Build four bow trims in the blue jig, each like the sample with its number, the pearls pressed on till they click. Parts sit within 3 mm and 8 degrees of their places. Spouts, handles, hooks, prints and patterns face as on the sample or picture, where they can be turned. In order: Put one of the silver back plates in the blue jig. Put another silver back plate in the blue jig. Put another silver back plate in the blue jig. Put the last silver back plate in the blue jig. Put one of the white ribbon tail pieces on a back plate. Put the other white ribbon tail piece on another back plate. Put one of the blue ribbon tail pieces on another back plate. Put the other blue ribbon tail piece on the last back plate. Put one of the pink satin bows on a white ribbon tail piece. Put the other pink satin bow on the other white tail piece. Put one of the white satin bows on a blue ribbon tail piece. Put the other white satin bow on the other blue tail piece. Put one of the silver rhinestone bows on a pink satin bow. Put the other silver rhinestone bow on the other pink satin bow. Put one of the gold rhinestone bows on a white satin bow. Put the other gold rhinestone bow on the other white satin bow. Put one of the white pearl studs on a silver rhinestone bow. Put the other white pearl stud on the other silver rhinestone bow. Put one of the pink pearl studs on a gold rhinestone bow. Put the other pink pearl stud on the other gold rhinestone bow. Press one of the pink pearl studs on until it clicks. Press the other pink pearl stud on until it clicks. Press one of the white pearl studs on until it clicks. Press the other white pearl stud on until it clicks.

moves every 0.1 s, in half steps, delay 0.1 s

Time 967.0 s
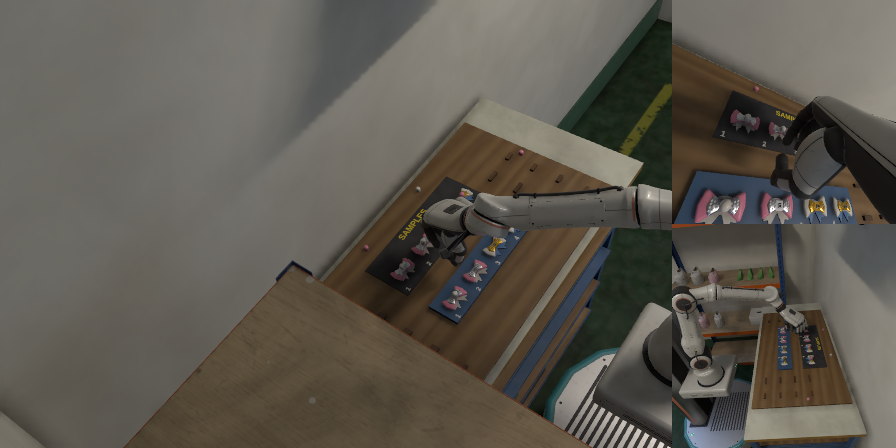C552 R523855502501600499447501585007t525546654i525588657m509562605r486557594l469555585e641769449

R483498602503530500500
R483500602503530500500
R484500604503532500500
R483498602504532502500
R483498599504530502500
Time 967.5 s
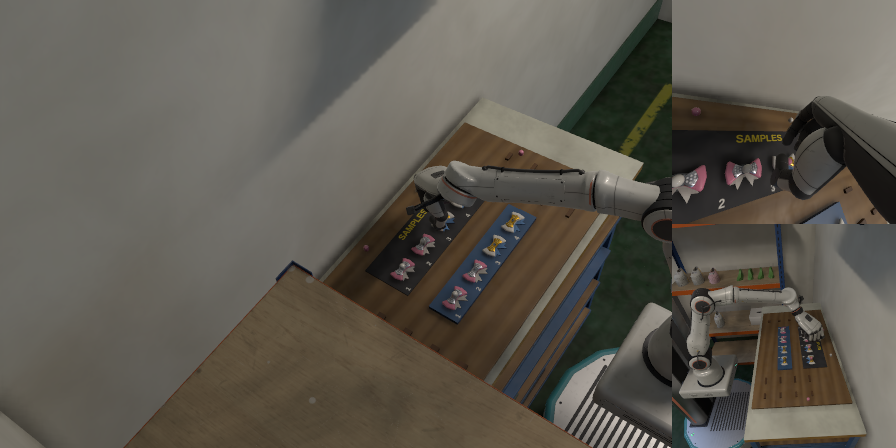C552 R518855530501600499474501597007t525546654i525588657m509562605r486557594l469555585e625775459

R485502595503528500500
R485508592503528500500
R488518577503524500500
R492528556501518502500
R495536532503510500500
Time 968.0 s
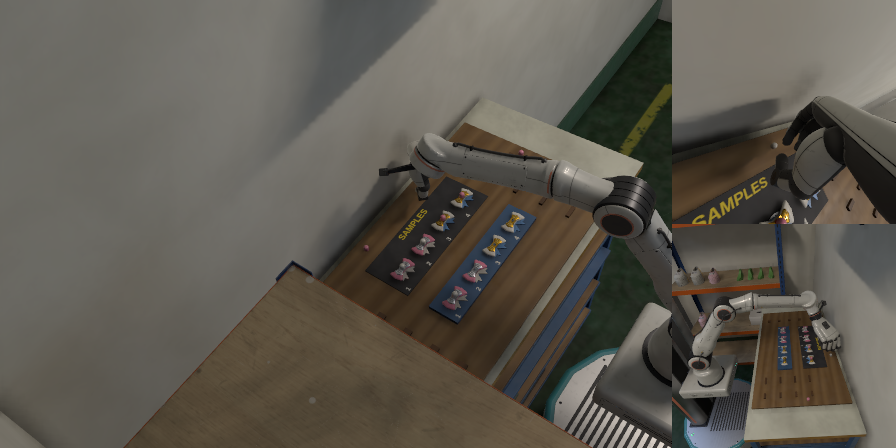C552 R513857555500600499500501600007t525546654i525588657m509562605r486557594l469555585e609788472

R499532511503504500500
R501518502
hold
hold
R502498499
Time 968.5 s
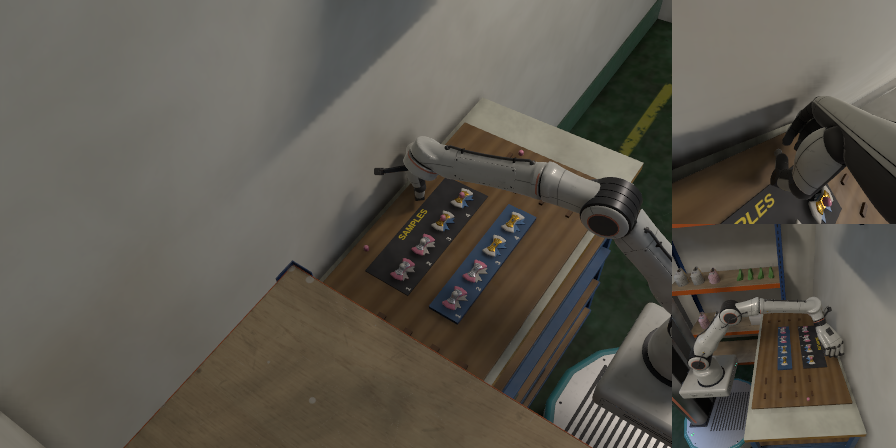C552 R513864559500600500505500600007t525546654i525588657m509562605r486557594l469555585e605791475

hold
hold
R502498499
hold
hold
R502498499
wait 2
R504504502
R504510505
R504512505
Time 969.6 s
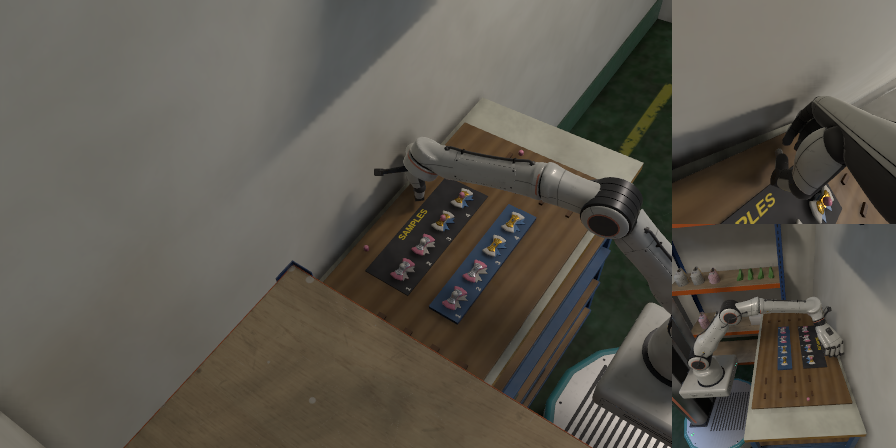C552 R513864559500600500505500600007t525546654i525588657m509562605r486557594l469555585e605791474

R503510500
R502508499
R502508499
R503506500
R503504500
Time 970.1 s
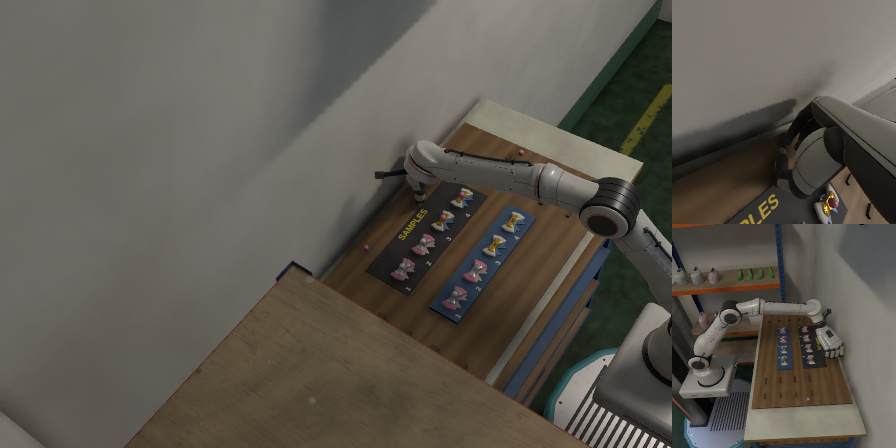C552 R513868560500600500505500600007t525546654i525588657m509562605r486557594l469555585e605792475

hold
hold
hold
Rt500505500i501495500
hold
Ri500495500
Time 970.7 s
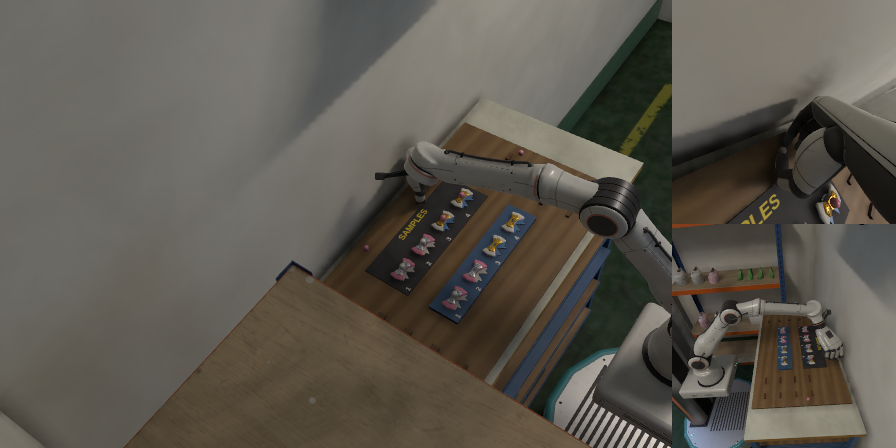C552 R513868560500600500505500600004t525548654i526585657m509562605r486557594l469555585e605792475

Rt500503501i500495500
Ri500495500
Rt500503500i501494500
Rt500500499i500498499r500500499l501501499
Rt500502497i500497497m500500497r500500497l501501497
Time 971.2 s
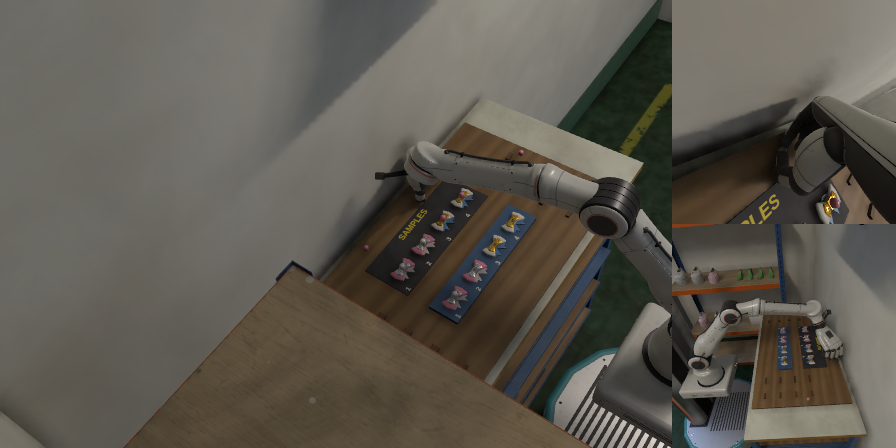C552 R513868560500600500505500600000t525551655i526580658m509562605r486557594l469555585e605792475

Rt501505497i501495496m500500495r500500496l501501496
Rr500500496
R502494499t501506498i501495498m500500495r500500496l501501496
R502488499m500500496r500500496
R503480500m500500496r500501496l501501497
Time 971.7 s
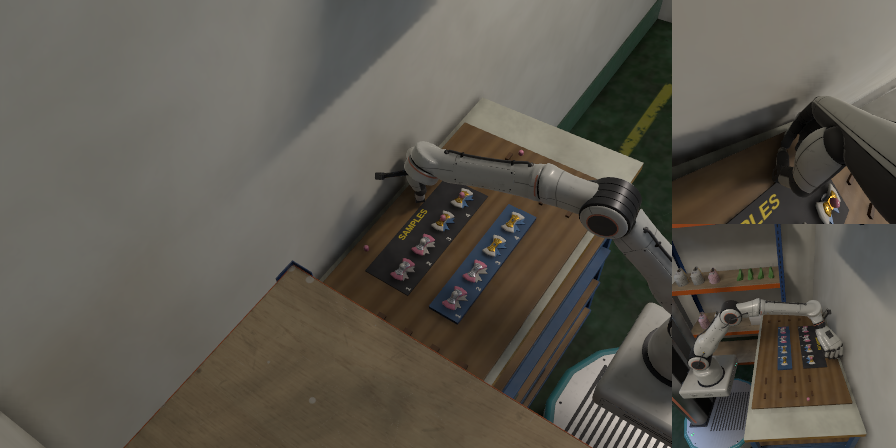C552 R513868560500600500505500600000t525552654i526580657m509562599r486557588l470557580e605792475

R503474500i501494497m500500496r500501496l500501497
R505468496500498500500m500500496r500501496l500501497
R507458486500492500500m500500496r500501496l500501497
R514454470498486501500m500500496r500501496l500501497
R523460450498478501500
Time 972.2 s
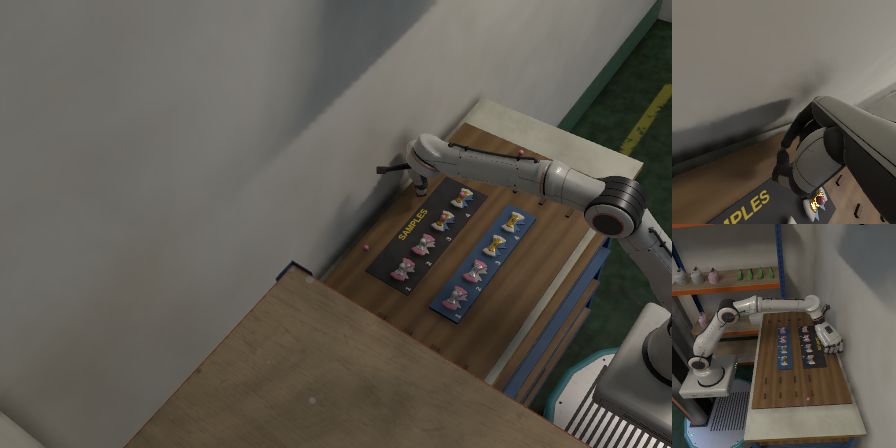C552 R514859558500600500501500600000t525552654i526580657m509562592r486558582l470558575e607790474

R532472429500472500500m500501497r499502498l500501498
R538484411501468502500
R541494404500466500500
R542498406500466500500
R542500406497466500500
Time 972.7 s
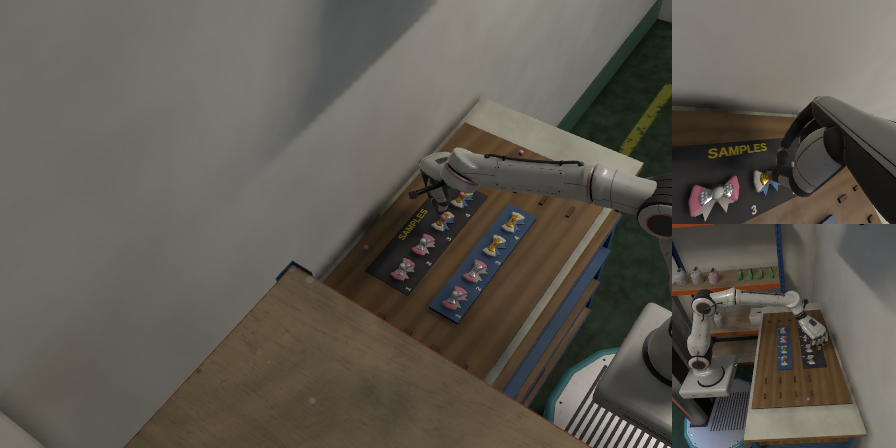C552 R523855536500600501472499596000t525552654i526580657m509563589r486560580l469560572e626775461

R543498405497466500500
R542498403497466500500
R542498403497466500500
R542498406499466498500
R540498410499466498500
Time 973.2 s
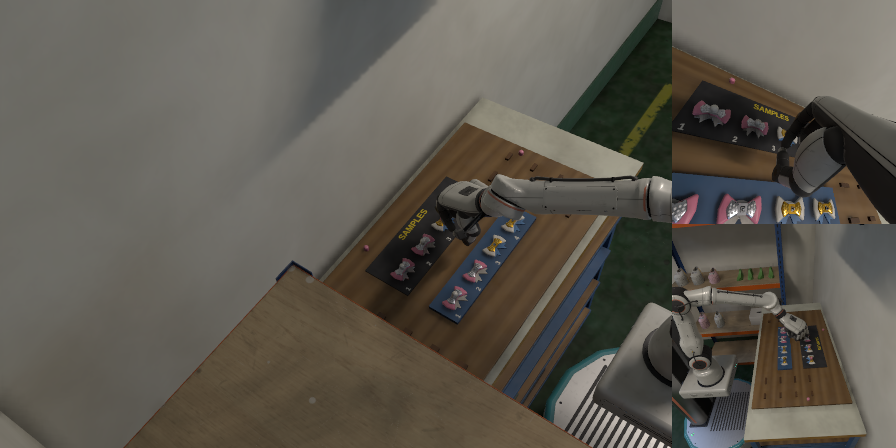C552 R534855510499600501443498582000t525552654i526580657m509563589r486560580l469559572e649768448

R535502417497470500500
R531506431496476498500
R524512447496482498500
R513522469
R505522488497498500500
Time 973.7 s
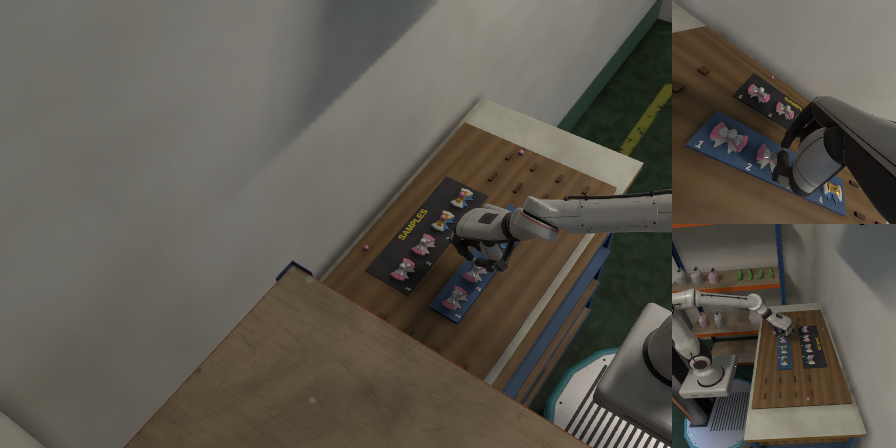C552 R542857491499600502426498567000t525552654i526580657m509563589r486560580l469559572e665768442

hold
hold
hold
hold
R501502502499502498500
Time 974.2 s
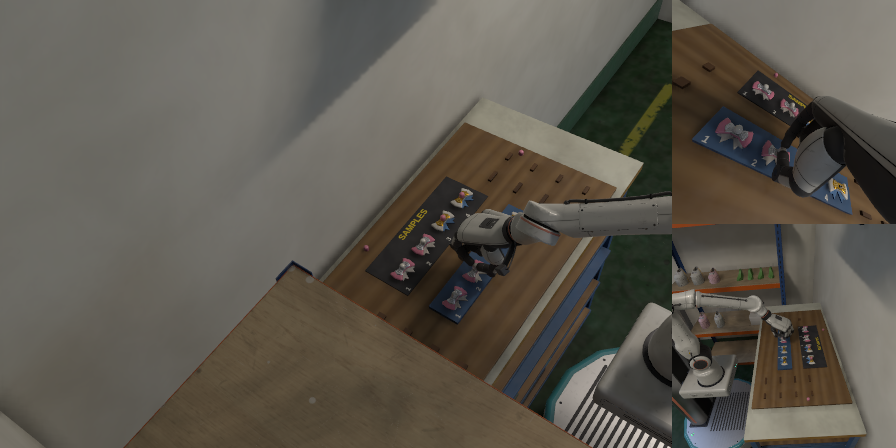C552 R542860490500600500426499567000t525552654i526580657m509563589r486560580l469559572e665768442

R501504502499504498500
R501506502
R501506502
R501506502
R500506500
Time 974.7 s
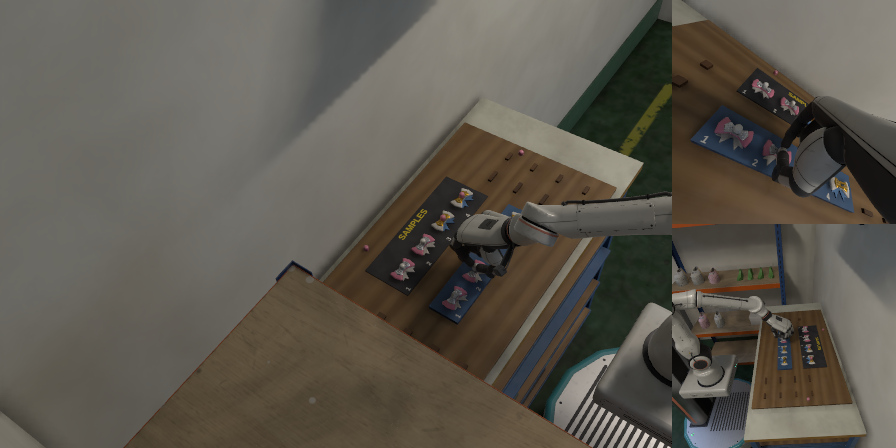C552 R542861490500600500427500568000t525552654i526580657m509563589r486560580l469559572e664768442

R500504500
R503504500
R503502500
hold
hold
R501500502t500503499i500497499
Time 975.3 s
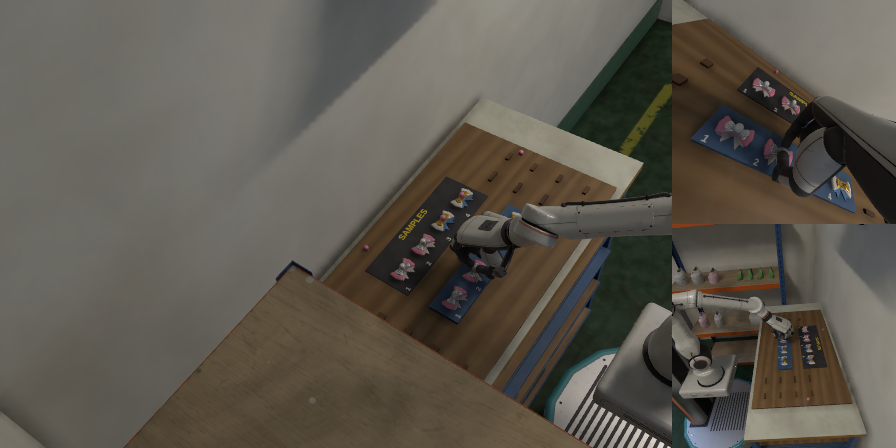C552 R542862490500600500427500568000t525552654i526580657m509563589r486560580l469559572e664767442

Rt500500501i500499500
Rt500499500i500501500
R502498499t500498500i500502500
Rt500497500i500503500
R501496502t500497500i500503500
R501490502t500496500i499506500m500499506r500500504l501497503
